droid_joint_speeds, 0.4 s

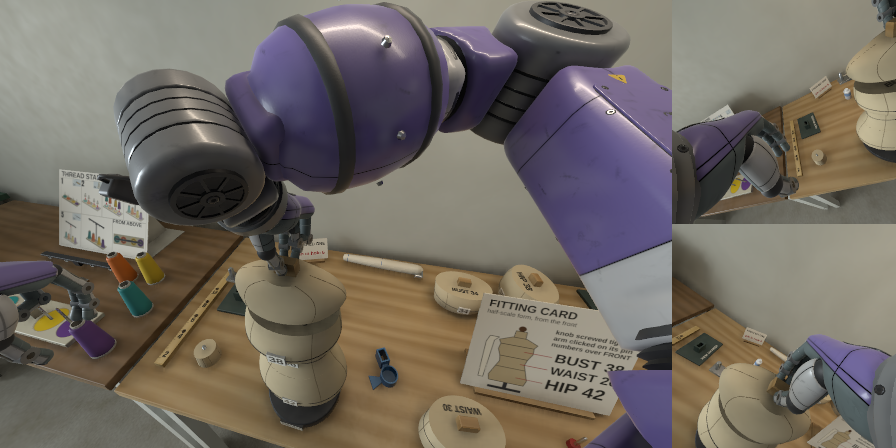R joints 135 25 -96 124 83 -107 130, 407 -61 404, 1 -1 -100, 80 -59 2, 12, tips 14 34 124, 23 61 125, 6 61 125, -10 43 56. L joints 98 74 -65 130 74 -72 37, 431 219 363, 0 0 -100, -94 34 0, 40, tips 15 -19 124, 23 -74 125, 7 -75 126, -10 -40 66. Torso joints 478. Base. Camera 144 -34 646, 76 -31 -57, -38 -93 0

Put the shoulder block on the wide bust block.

[0.02, 0.00, -0.03, 0.03, -0.03, 0.02, 0.01, 1.00, 0.000, 0.000, 0.000, 0.000, 0.000, 0.000, 0.000, 0.000, 0.000, 0.000, 0.000, 0.000, 0.01, 0.00, 0.01, 0.00, 0.01, -0.01, 0.00, 0.58, 0.000, 0.000, 0.000, 0.000, 0.000, 0.000, 0.000, 0.000, 0.000, 0.000, 0.000, 0.000, -0.002, 0.000, 0.000, 0.000]
